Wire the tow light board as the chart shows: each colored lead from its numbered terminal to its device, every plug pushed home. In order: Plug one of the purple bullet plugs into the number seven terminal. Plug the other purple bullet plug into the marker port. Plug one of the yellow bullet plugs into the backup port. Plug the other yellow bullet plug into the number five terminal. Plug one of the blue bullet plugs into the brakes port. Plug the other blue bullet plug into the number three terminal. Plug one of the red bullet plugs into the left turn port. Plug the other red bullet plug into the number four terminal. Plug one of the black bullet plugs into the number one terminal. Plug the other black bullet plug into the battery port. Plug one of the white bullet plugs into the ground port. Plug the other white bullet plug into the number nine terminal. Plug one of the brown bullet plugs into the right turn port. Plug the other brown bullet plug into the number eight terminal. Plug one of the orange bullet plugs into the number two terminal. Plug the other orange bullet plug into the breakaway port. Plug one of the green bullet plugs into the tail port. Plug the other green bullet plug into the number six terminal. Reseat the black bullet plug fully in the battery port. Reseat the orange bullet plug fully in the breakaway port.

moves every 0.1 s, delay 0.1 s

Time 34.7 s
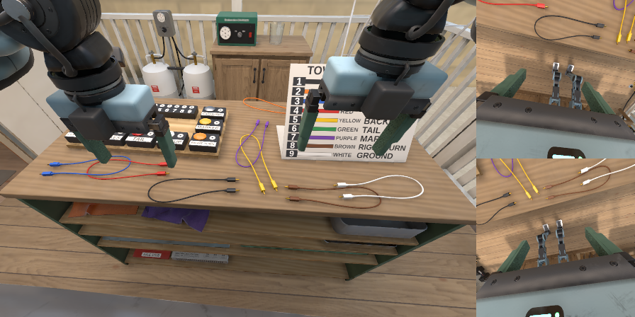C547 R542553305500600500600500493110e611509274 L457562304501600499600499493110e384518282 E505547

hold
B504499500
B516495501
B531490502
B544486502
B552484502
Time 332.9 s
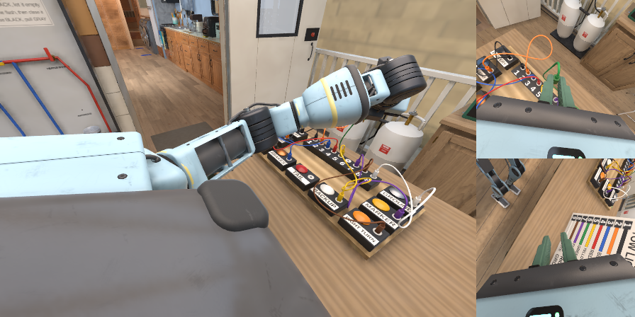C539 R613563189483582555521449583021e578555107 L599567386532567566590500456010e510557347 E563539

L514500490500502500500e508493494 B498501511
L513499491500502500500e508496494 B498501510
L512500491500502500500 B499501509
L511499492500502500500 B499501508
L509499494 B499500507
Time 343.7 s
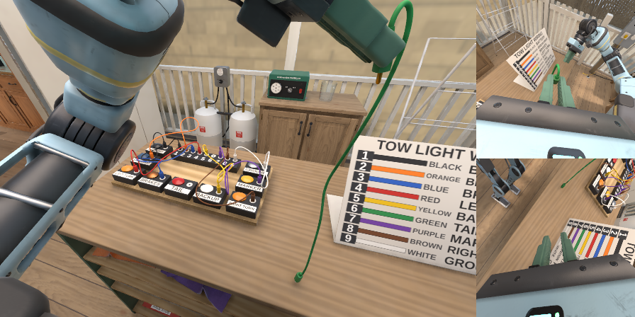C535 R606564280449582526455449573021e641557199 L532505298586551505505500400011e441536317 E517535

hold
hold
hold
hold
hold
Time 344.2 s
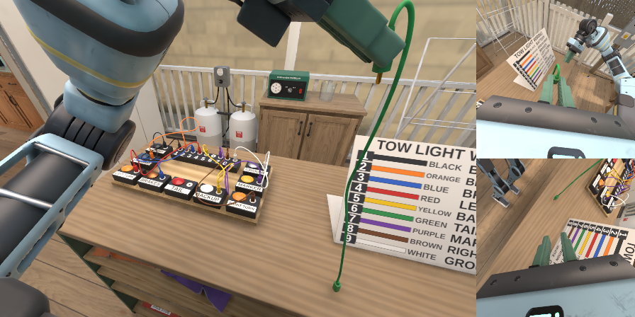C535 R606564280449582526455449573021e641557199 L532505298586551505505500400011e441536317 E517535

hold
hold
hold
hold
hold
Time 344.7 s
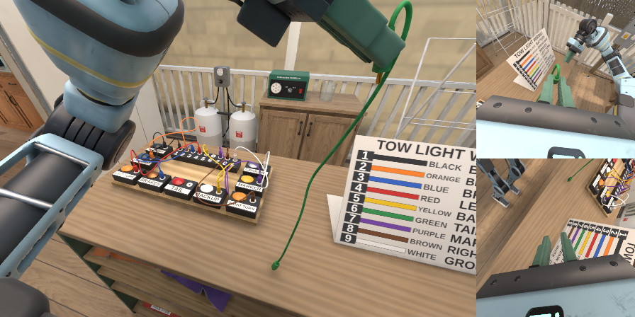C535 R606564280449582526455449573021e641557199 L532505298586551505505500400011e441536317 E517535

hold
hold
hold
hold
hold
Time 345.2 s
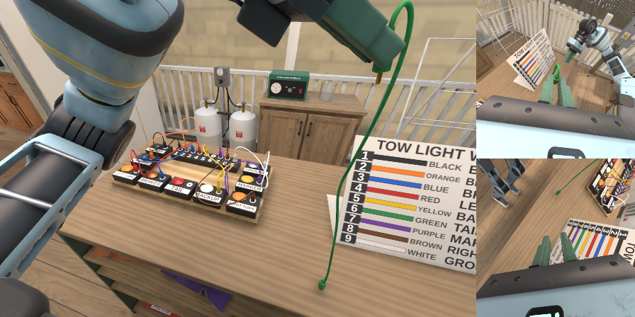C535 R606564280449582526455449573021e641557199 L532505298586551505505500400011e441536317 E517535

hold
hold
hold
hold
hold
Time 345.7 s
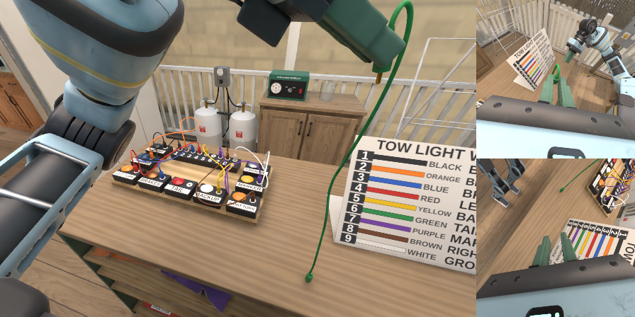C535 R606564280449582526455449573021e641557199 L532505298586551505505500400011e441536317 E517535

hold
hold
hold
hold
hold
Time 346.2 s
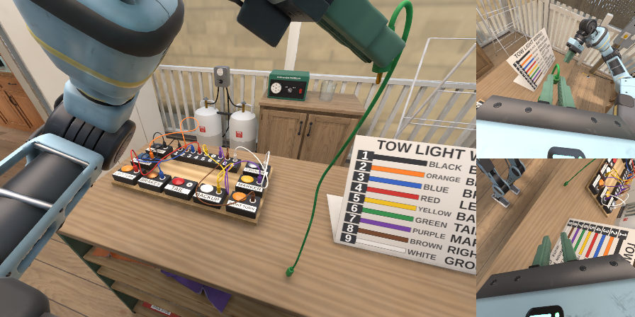C535 R606564280449582526455449573021e641557199 L532505298586551505505500400011e441536317 E517535

hold
hold
hold
hold
hold
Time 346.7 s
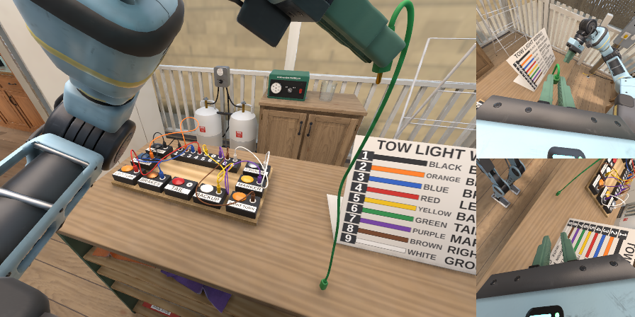C535 R606564280449582526455449573021e641557199 L532505298586551505505500400011e441536317 E517535

hold
hold
hold
hold
hold
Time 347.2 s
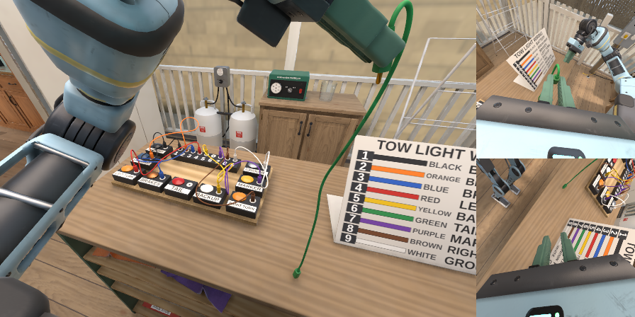C535 R606564280449582526455449573021e641557199 L532505298586551505505500400011e441536317 E517535

hold
hold
hold
hold
hold
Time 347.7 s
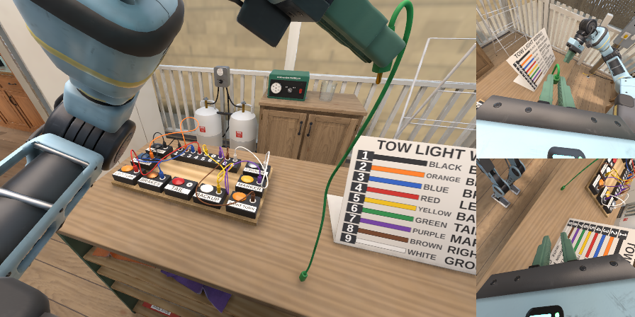C535 R606564280449582526455449573021e641557199 L532505298586551505505500400011e441536317 E517535

hold
hold
hold
hold
hold
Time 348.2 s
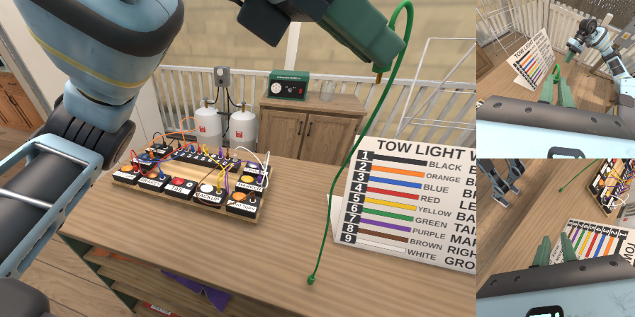C535 R606564280449582526455449573021e641557199 L532505298586551505505500400011e441536317 E517535

hold
hold
hold
hold
hold
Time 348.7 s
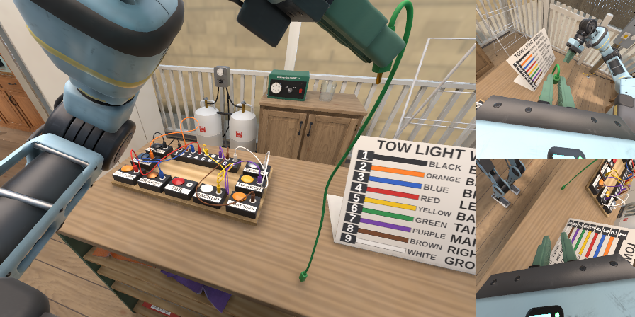C535 R606564280449582526455449573021e641557199 L532505298586551505505500400011e441536317 E517535

hold
hold
hold
L497505502500500501500
L493512504
L487519507500500501500
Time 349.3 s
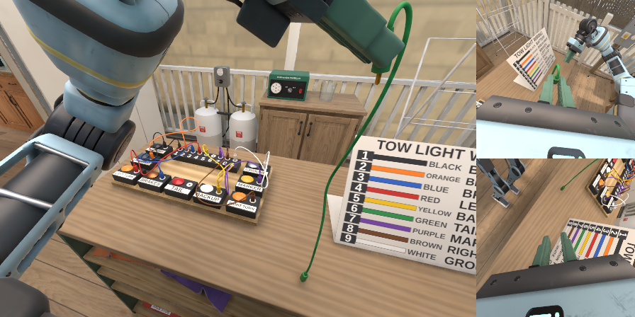C535 R606564280449582526455449573021e641557199 L532506298586551505505500400011e440536317 E517535

L483523508500500502500
L479528510499500503500
L476532511499499503500
L472534513500498504500
L468536515500497504500
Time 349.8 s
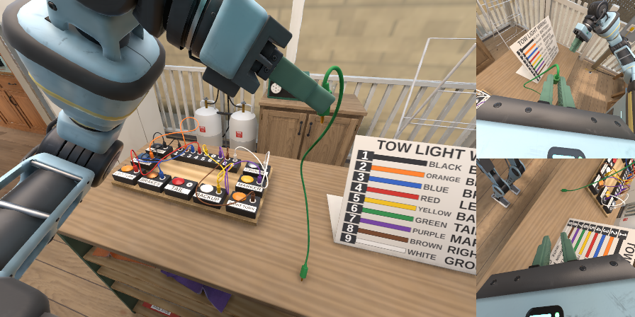C535 R606564280449582526455449573021e641557199 L522519302584554505506500400011e430547318 E517535

L467536515499498504500
L466536516499497504500
L466535517500495504500
L467535517500494503500
L467535518500493502500
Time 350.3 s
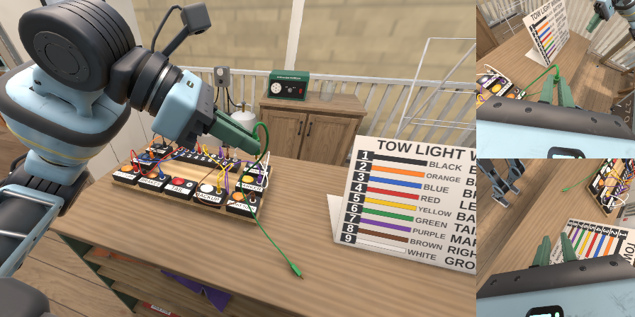C535 R606564280449582526455449573021e641557199 L504538310580560510512500401011e409562312 E517535

L467534520499493502500
L468533523499493502500
L469533526500493502500
L470531529500492502500
L471529533499491502500
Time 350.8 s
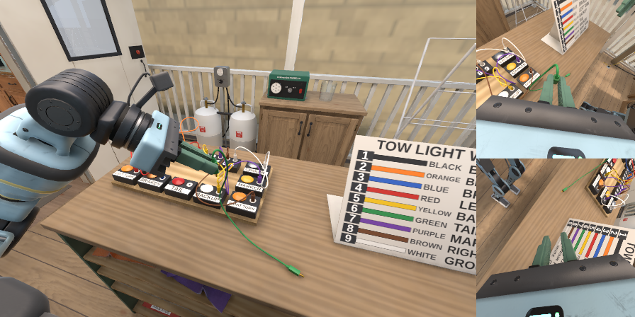C535 R606564280449582526455449573021e641557199 L487557321576563519524500403011e388572297 E517535

L473528536499489502500
L475527538500488502500
L476524539500488501500
L477524541499488501500
L477524542499487502500
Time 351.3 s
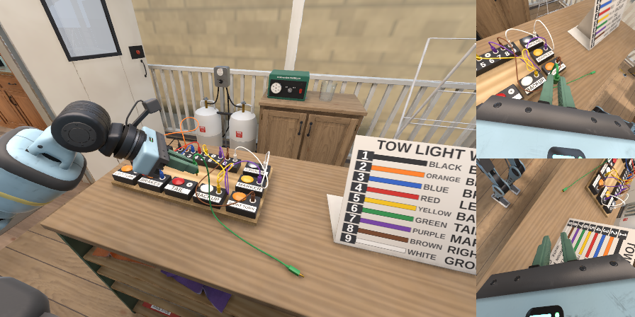C535 R606564280449582526455449573021e641557199 L472572340569565532543500409011e378575287 E517535

L478525541499487502500
L480525538500488501500
L483526533500490501500
L487527526500491500500
L491527520500492500500
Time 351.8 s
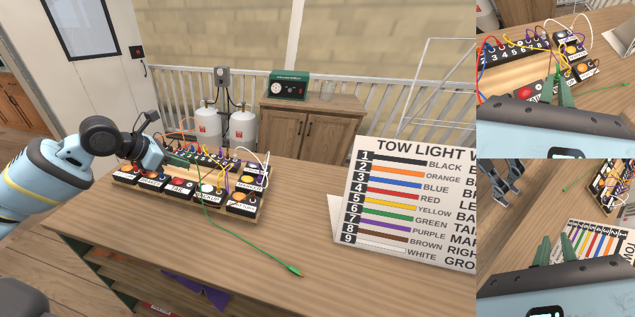C535 R606564280449582526455449573021e641557199 L460586360559568545561500420010e379578285 E517535

L494525513500494500500
L497522507500496500500
L498517503
L500512501
L500507501
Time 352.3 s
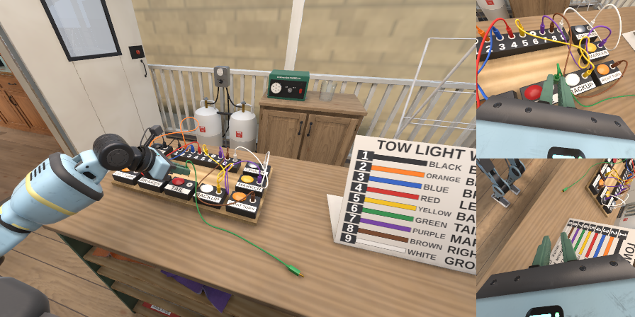C535 R606564280449582526455449573021e641557199 L457598366554568550568500427010e379582283 E517535

hold
hold
hold
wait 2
L501500500
hold
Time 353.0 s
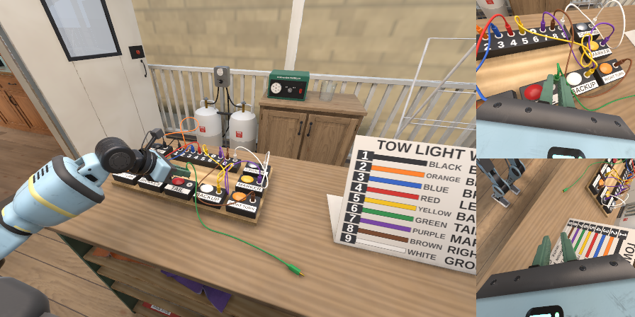C535 R606564280449582526455449573021e641557199 L457600367554568550568500427010e380583283 E517535

hold
hold
L499504500
L498509500501500500500
L498513500
L499513500
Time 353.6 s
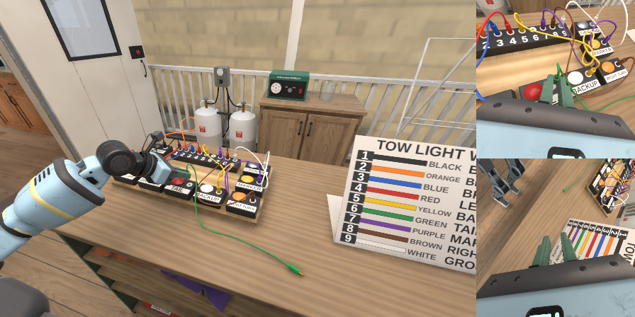C535 R606564280449582526455449573021e641557199 L457602367554567550568500426010e379583282 E517535

L500510500
L500507500
L500506500
L500505500
L500504500
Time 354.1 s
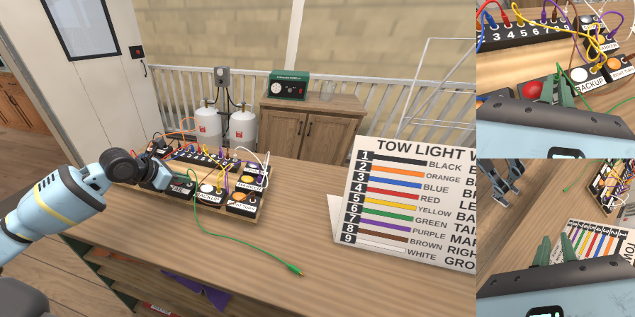C535 R606564280449582526455449573021e641557199 L457607367554567550568500426010e379585281 E517535

L501504500
hold
hold
hold
L501506501
L501509501
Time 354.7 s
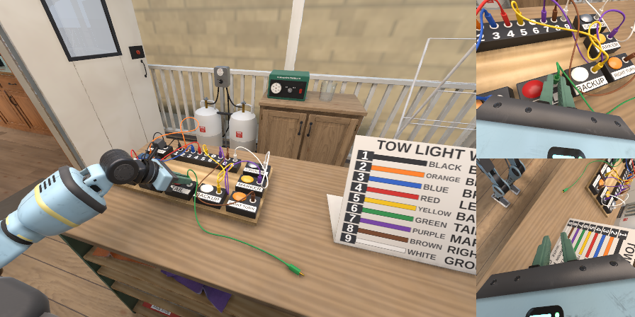C535 R606564280449582526455449573021e641557199 L457608367554567551568501427011e379585281 E517535

L501510501
L501512501
L501514501
L501516501
L501513501
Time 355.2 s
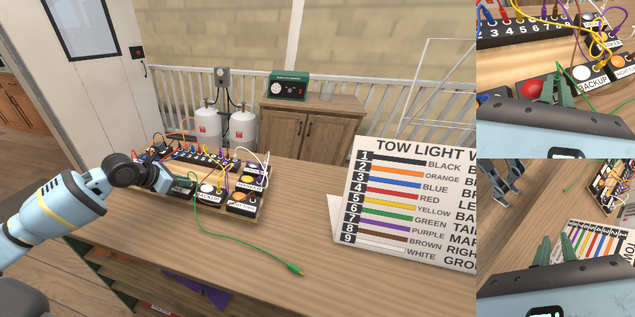C535 R606564280449582526455449573021e641557200 L457610367555566551568501427011e379586280 E517535

hold
hold
L501506500
L501501500
L501500500
hold
